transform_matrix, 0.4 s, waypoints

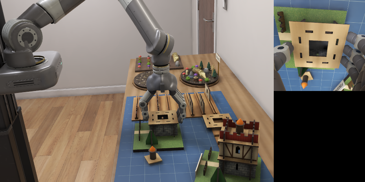R 544 -120 89, 0 1 -100, 99 -15 0, 105, tips 0 -67 176, 30 61 178, 0 61 178, -30 61 178. Base. Camera 357 -1173 624, 8 92 -37, 99 -12 -8
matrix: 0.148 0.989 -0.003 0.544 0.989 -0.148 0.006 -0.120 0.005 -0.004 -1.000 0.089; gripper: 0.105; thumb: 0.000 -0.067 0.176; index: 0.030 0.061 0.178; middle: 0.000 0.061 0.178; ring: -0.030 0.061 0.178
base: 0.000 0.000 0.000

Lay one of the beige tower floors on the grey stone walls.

matrix: 0.146 0.989 -0.002 0.544 0.989 -0.146 0.005 -0.120 0.005 -0.003 -1.000 0.088; gripper: 0.115; thumb: 0.000 -0.073 0.175; index: 0.030 0.066 0.178; middle: 0.000 0.066 0.178; ring: -0.030 0.066 0.178
